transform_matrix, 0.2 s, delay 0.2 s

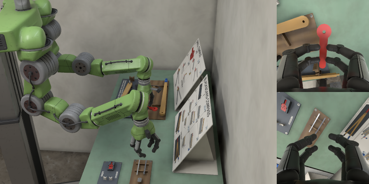R 466 -366 123, 12 7 -99, 94 31 14, 29, tips 18 -23 147, 18 22 147, -18 22 147, -18 -23 147. L 531 29 66, 1 -1 -100, -54 -84 0, 13, tips 19 15 130, 18 -14 130, -18 -14 130, -18 15 130. Base. Camera 292 -1435 1035, 12 85 -51, 99 -16 -4
right matrix: -0.321 0.939 0.123 0.466 0.947 0.314 0.071 -0.366 0.028 0.140 -0.990 0.123; gripper: 0.029; thumb: 0.018 -0.023 0.147; index: 0.018 0.022 0.147; middle: -0.018 0.022 0.147; ring: -0.018 -0.023 0.147
left matrix: 0.840 -0.543 0.009 0.531 -0.542 -0.840 -0.010 0.029 0.013 0.004 -1.000 0.066; gripper: 0.013; thumb: 0.019 0.015 0.130; index: 0.018 -0.014 0.130; middle: -0.018 -0.014 0.130; ring: -0.018 0.015 0.130
base: 0.000 0.000 0.000

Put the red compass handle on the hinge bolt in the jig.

right matrix: -0.320 0.939 0.124 0.466 0.947 0.314 0.069 -0.366 0.026 0.139 -0.990 0.123; thumb: 0.018 -0.022 0.146; index: 0.018 0.023 0.147; middle: -0.018 0.023 0.147
left matrix: 0.591 -0.806 -0.001 0.526 -0.806 -0.591 -0.009 0.142 0.007 0.007 -1.000 0.064; gripper: 0.000; thumb: 0.018 0.005 0.124; index: 0.018 0.003 0.119; middle: -0.018 0.003 0.119; ring: -0.018 -0.004 0.120
